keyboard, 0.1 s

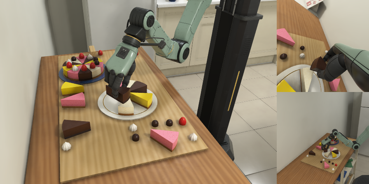R -62 453 705, -15 99 7, -47 -1 -88, 18, tips 19 30 148, 20 83 150, 8 53 80, -13 50 71. Base. Camera 579, 1 55 84, 100 -1 0

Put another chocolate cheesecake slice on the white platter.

> d21 f4 w1 e7 x15
